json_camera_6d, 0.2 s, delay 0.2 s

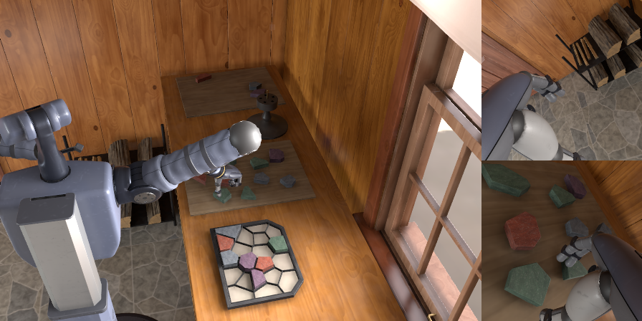R -50 102 1826, 0 77 64, 69 -47 56, 67, tips 15 6 125, 24 88 125, 7 88 125, -10 40 66, -21 39 60. L -649 52 1799, 0 77 64, 32 61 -72, 85, tips 15 3 125, 24 -97 125, 6 -97 126, -10 -40 66, -21 -39 59. Base. Camera 2143, 0 -76 -64
{"right": {"position": [-0.050, 0.102, 1.826], "rotation": [-0.727, -0.437, 0.530, 0.687, -0.467, 0.557], "gripper": 0.067, "thumb": [0.015, 0.006, 0.125], "index": [0.024, 0.088, 0.125], "middle": [0.007, 0.088, 0.125], "ring": [-0.010, 0.040, 0.066], "little": [-0.021, 0.039, 0.060]}, "left": {"position": [-0.649, 0.052, 1.799], "rotation": [0.946, -0.207, 0.249, 0.324, 0.609, -0.724], "gripper": 0.085, "thumb": [0.015, 0.003, 0.125], "index": [0.024, -0.097, 0.125], "middle": [0.006, -0.097, 0.126], "ring": [-0.010, -0.040, 0.066], "little": [-0.021, -0.039, 0.059]}, "base": [0.000, 0.000, 0.000]}

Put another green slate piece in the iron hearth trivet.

{"right": {"position": [-0.070, 0.094, 1.844], "rotation": [-0.801, -0.382, 0.461, 0.599, -0.519, 0.610], "gripper": 0.067, "thumb": [0.016, 0.005, 0.125], "index": [0.024, 0.088, 0.125], "middle": [0.007, 0.088, 0.125], "ring": [-0.010, 0.040, 0.066], "little": [-0.021, 0.039, 0.060]}, "left": {"position": [-0.649, 0.052, 1.799], "rotation": [0.946, -0.207, 0.249, 0.324, 0.608, -0.725], "gripper": 0.085, "thumb": [0.015, 0.003, 0.125], "index": [0.024, -0.097, 0.125], "middle": [0.006, -0.097, 0.126], "ring": [-0.010, -0.040, 0.066], "little": [-0.021, -0.039, 0.059]}, "base": [0.000, 0.000, -0.001]}
